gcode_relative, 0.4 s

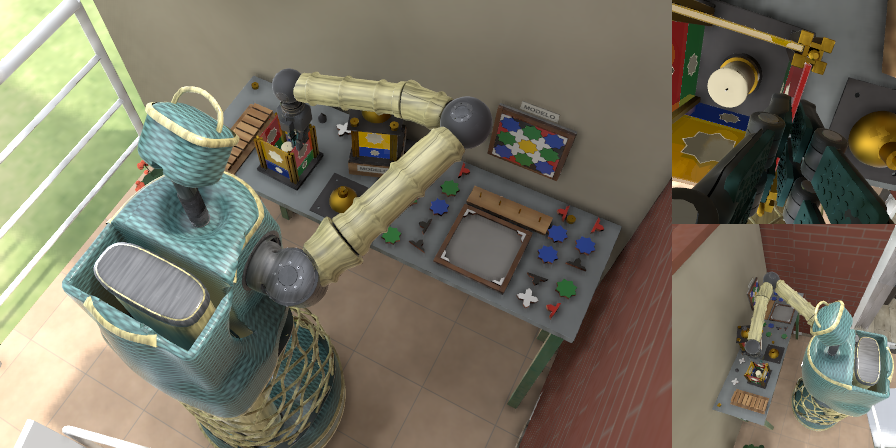R 498 48 157, 0 -1 -100, -4 -100 1, 3. Base. Camera -401 -694 1678, 40 29 -87, 49 -87 -6

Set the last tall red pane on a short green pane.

G91 G1 X0.2 Y0.7 Z-0.1 A0.1 B0.2 C0.0 S14.0
